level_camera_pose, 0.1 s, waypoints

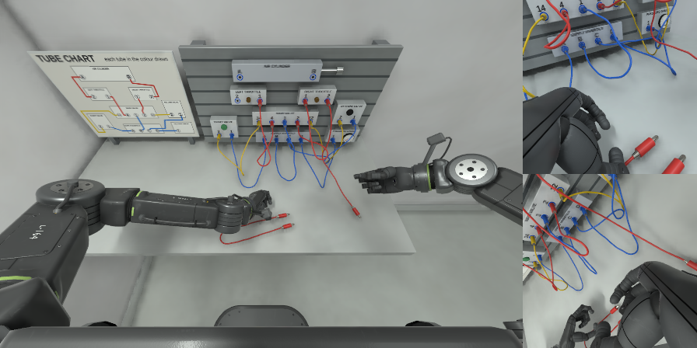R 238 395 303, -99 11 -1, 8 81 58, 14, tips 14 21 91, 14 58 92, 5 37 62, -8 34 56, -18 33 50. L 30 566 304, 53 85 -3, -4 0 -100, 14, tips 14 -21 90, 14 -58 92, 5 -37 62, -8 -34 56, -18 -33 50. Base. Head 0 52. Camera 613, 0 78 62, 100 0 0
R559599326401511499508581558014t500500500i500500500m500500500r500500500l500500500 L508642326553585497496500400014t500500500i500500500m500500500r500500500l500500500 B500500500 E500500

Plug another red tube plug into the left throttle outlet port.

R559599326401511500509582557015t500499501 L514645326553585498496500400009t500496499i500504498m500500498r500500498l500500498 B500501500 E500499
